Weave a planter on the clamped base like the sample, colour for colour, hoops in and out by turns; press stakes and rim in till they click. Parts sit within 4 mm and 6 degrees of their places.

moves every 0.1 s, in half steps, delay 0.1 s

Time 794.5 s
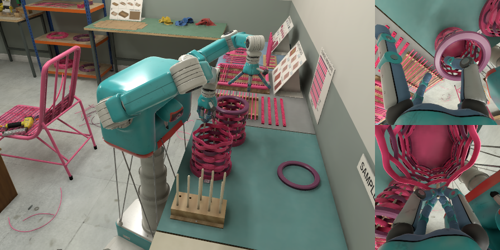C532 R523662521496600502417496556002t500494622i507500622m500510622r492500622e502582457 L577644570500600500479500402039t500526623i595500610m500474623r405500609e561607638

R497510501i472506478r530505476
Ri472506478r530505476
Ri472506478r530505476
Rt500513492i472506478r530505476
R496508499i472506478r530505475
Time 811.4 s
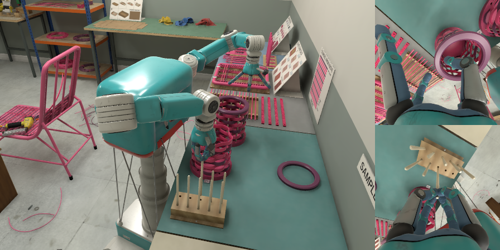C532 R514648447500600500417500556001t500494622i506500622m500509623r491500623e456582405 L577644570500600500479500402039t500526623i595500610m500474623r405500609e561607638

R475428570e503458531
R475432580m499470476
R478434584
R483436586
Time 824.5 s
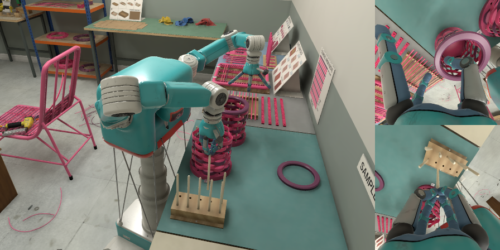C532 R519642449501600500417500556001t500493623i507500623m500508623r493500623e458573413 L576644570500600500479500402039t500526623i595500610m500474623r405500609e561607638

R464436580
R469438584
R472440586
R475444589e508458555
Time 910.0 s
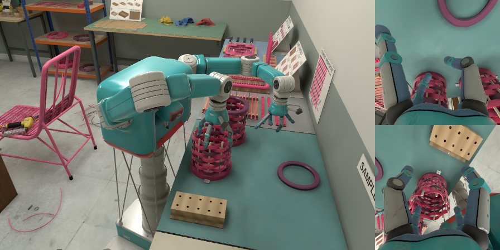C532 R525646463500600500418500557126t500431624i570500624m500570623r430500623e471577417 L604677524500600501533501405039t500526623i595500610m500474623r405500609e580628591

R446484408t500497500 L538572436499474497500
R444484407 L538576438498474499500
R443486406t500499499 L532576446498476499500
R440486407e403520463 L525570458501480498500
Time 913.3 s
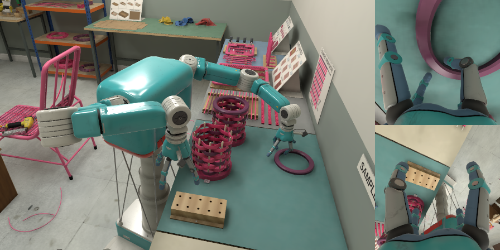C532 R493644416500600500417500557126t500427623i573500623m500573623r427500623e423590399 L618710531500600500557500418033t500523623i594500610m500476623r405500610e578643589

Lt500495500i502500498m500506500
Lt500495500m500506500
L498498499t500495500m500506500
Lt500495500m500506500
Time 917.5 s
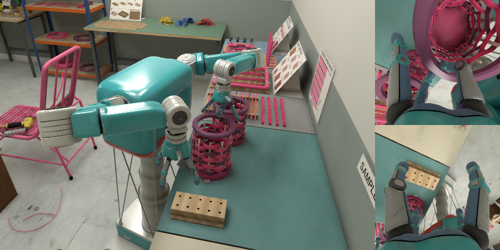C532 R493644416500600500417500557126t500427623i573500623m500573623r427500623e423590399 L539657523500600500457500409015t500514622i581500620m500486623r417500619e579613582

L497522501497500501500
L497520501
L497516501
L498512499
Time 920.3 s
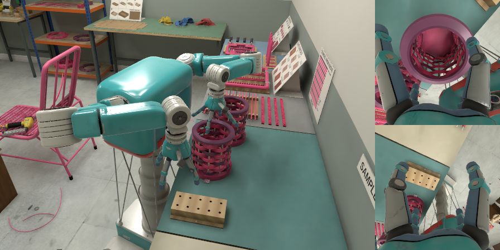C532 R493644416500600500417500556126t500427623i573500623m500573623r427500623e423590399 L530655505500600500458500409126t500573623i596500608m500427623r405500610e573610562

hold
hold
hold
Li497500503r501500501
Li489500508r508500506
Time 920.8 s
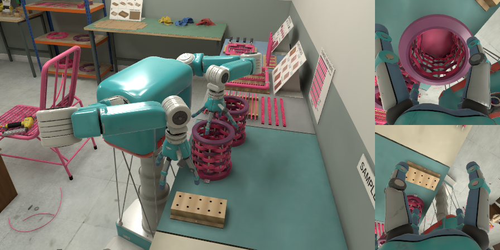C532 R493644416500600500417500557126t500427623i573500623m500573623r427500623e423590399 L530655505500600500457500409126t500573623i596500609m500427623r406500610e573610562

Li481500512r517500510
Li480500512r520500511
Li485500508r515500508
Li492500504
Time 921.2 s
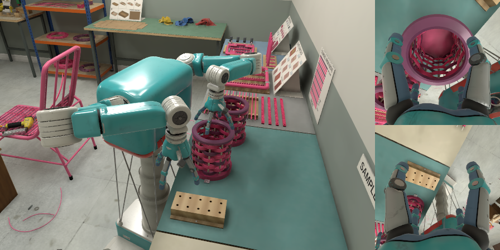C532 R493644416500600500418500557126t500427623i573500623m500573623r427500623e423590399 L530655505500600500457500409126t500573623i575500622m500427623r425500622e573610562

hold
hold
L499504502
L498512499
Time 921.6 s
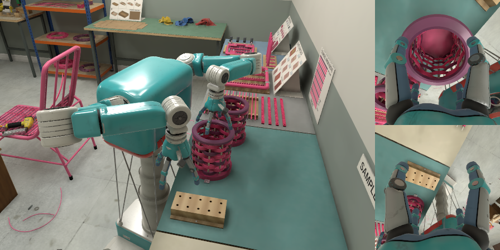C532 R493644416500600500417500557126t500427623i573500623m500573623r427500623e423590399 L530655505500600500457500409126t500573623i573500623m500427623r427500623e573610562

L498518499
L497518501
L499514502
L500512500
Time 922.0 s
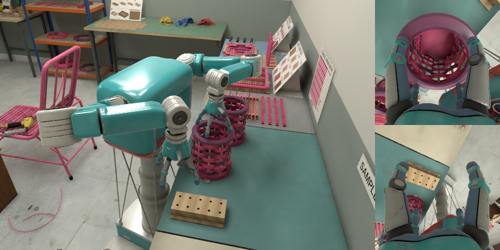C532 R493644416500600500417500557126t500427623i573500623m500573623r427500623e423590399 L530660505500600500458500409126t500573623i573500623m500427623r427500623e574613561

L500512500
L497510501
L497510501
L499514502t500499501
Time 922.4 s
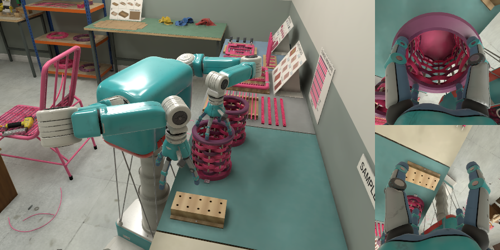C532 R493644416500600500417500557126t500427623i573500623m500573623r427500623e423590399 L530661505500600500457500409126t500573623i574500623m500426623r427500623e574614561

L499518502
L499522502r501500500
L499526502i498500501m500502501
L499530502
hold
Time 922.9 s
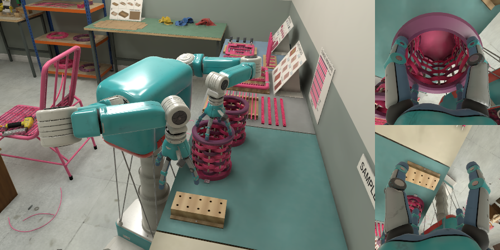C532 R493644417500600500417500557126t500427623i573500623m500573623r427500623e423590399 L530662505500600500457500410126t500573623i574500623m500426622r426500622e574614561

Lt500498500m500503502r502500501
Li497500501
Lm500504502
L499528502t500498501i497500502r503500502
L499518502
L499506502t500497502i496500502m500505502
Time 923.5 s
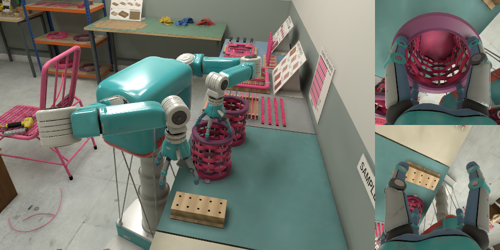C532 R493644416500600500417500556126t500427623i573500623m500573623r427500623e423590399 L530662505500600500457500410126t500574622i574500623m500426623r426500623e574614561

L499486502
L499466502r503500501
L504448510t500499500i499500500m500501500r501500500
L514444525t500501499i501500499m500498499r499500499
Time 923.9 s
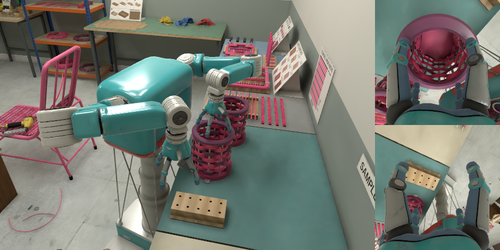C532 R493644416500600500417500557126t500427623i573500623m500573623r427500623e423590399 L531656506500600500458500409126t500571624i570500624m500430624r429500624e574610562

L531450547t500502499i502500499
L547458566
L555466578
L557472583e512492604
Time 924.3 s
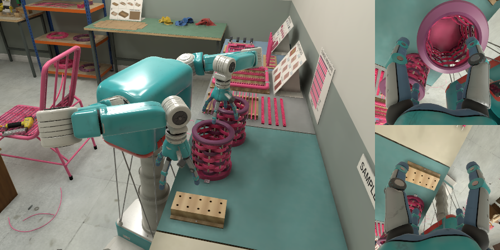C532 R493644416500600500417500557126t500427623i573500623m500573623r427500623e423590399 L540647519500600500458500409126t500573623i572500623m500428623r428500623e577607578

L557478583e505496605
L557480583e497494611
L559484584e485484614
L559486584e475484611
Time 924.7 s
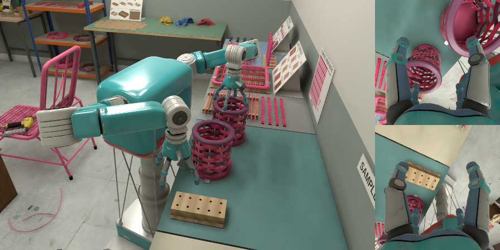C532 R493644416500600500417500557126t500427623i573500623m500573623r427500623e423590399 L553643537500600500458500409126t500573623i572500623m500428623r428500623e576605603

L559488584
L559490584
L559492584
L557494583
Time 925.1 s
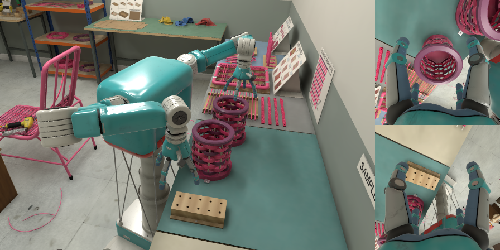C532 R493644416500600500417500557126t500427623i573500623m500573623r427500623e423590399 L566641555500600500458500409126t500573623i572500623m500428623r428500623e569605625

L553500577
L547506566
L532512545501500498500
L518512524
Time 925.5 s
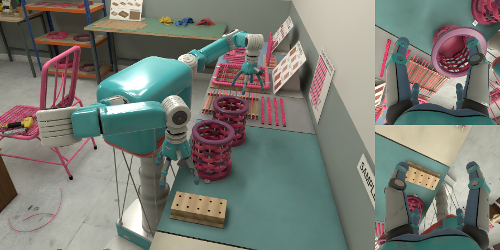C532 R493644416500600500417500557126t500427623i573500623m500573623r427500623e423590399 L576643569500600500458500409126t500573623i572500623m500428623r428500623e561606637

L506506511
hold
hold
L498498499
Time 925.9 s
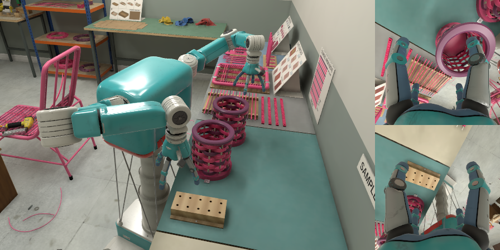C532 R493644416500600500418500557126t500427623i573500623m500573623r427500623e423590399 L576644570500600500458500409126t500573623i572500623m500428623r428500623e560606638

hold
hold
hold
hold
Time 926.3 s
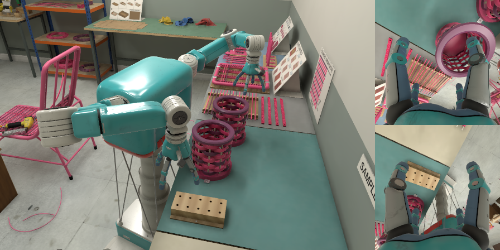C532 R493644416500600500417500557126t500427623i573500623m500573623r427500623e423590399 L576644570500600500457500409126t500573623i572500623m500428623r428500623e560606638

hold
hold
hold
hold
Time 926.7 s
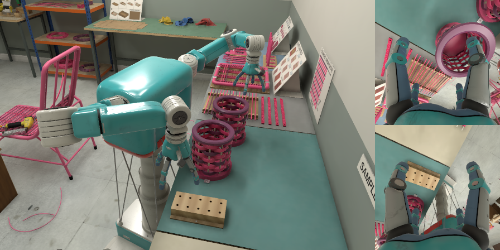C532 R493644416500600500417500557126t500427623i573500623m500573623r427500623e423590399 L576644570500600500458500409126t500573623i572500623m500428623r428500623e560606638

done
